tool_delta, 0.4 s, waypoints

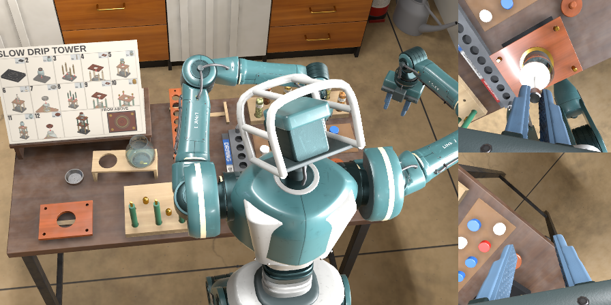R 546 1488 1254, 0 100 -1, 88 0 -47, 44. L 255 1408 1105, 0 100 -1, 83 -1 -56, 12. Base. Camera 1708, 2 81 59, 100 -3 0

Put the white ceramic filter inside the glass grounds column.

R500500500 L501504501500500500488
